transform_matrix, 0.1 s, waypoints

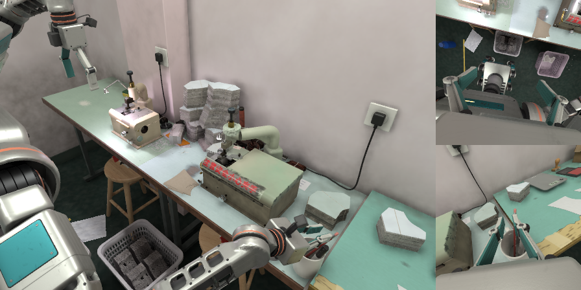R 638 -840 144, 87 -31 -39, -35 -94 -4, 22. L 411 -80 443, 0 0 -100, 0 -100 0, 144. Camera 65 -974 796, 61 55 -57, 67 -74 0
right matrix: 0.347 -0.348 0.871 0.638 -0.173 -0.936 -0.305 -0.840 0.922 -0.045 -0.385 0.144; gripper: 0.022
left matrix: 1.000 0.002 0.000 0.411 0.002 -1.000 -0.001 -0.080 0.000 0.001 -1.000 0.443; gripper: 0.144

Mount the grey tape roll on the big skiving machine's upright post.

right matrix: 0.432 -0.330 0.839 0.607 -0.182 -0.943 -0.277 -0.817 0.883 -0.033 -0.468 0.170; gripper: 0.021
